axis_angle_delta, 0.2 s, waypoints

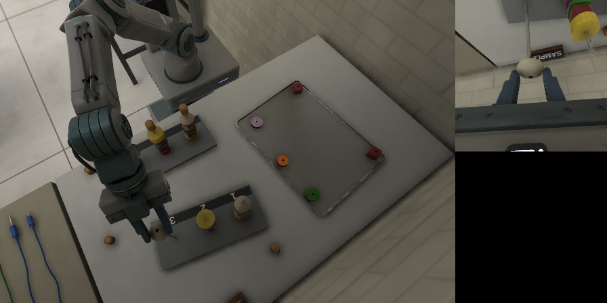R 686 -313 204, 59 -10 -80, 16 99 0, 33. Base. Camera 804 -213 712, -35 20 -92, 51 86 -1

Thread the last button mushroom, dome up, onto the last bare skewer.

position: -0.1 0.0 -1.2; gripper: 3.3
base: 0.0 0.0 0.0
